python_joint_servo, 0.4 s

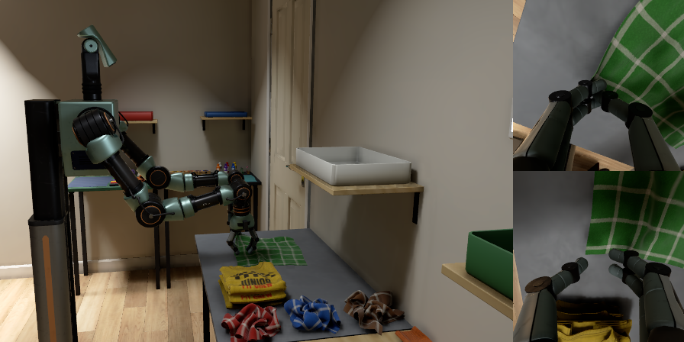R joints 25 -8 80 0 -100 -3, 562 -149 828, 7 13 -99, 99 10 9, 28, tips 0 -23 145, 12 22 147, -12 22 146. L joints 35 -11 58 -7 -92 125, 598 132 803, 2 -4 -100, 49 -87 4, 0, tips 0 0 143, 12 2 144, -12 2 144. Torso joints 739. Base. Camera 209 -1703 1413, 25 95 -18, 97 -25 1
right.servo_j([0.429, -0.142, 1.390, 0.000, -1.738, -0.051])
right.gripper.move(0.028)
right.move_thumb(0.000, -0.023, 0.145)
right.move_index(0.012, 0.022, 0.147)
right.move_middle(-0.012, 0.022, 0.146)
left.servo_j([0.616, -0.192, 1.011, -0.123, -1.612, 2.189])
left.gripper.move(0.000)
left.move_thumb(0.000, 0.000, 0.143)
left.move_index(0.012, 0.002, 0.144)
left.move_middle(-0.012, 0.002, 0.144)
torso.move(0.739)
base.move(0.000, 0.000, 0.000)

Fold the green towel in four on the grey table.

right.servo_j([0.478, -0.145, 1.223, 0.004, -1.660, 0.059])
left.servo_j([0.624, -0.190, 0.990, -0.117, -1.615, 2.337])
left.move_thumb(0.000, -0.017, 0.132)
left.move_index(0.012, 0.016, 0.136)
left.move_middle(-0.012, 0.015, 0.136)
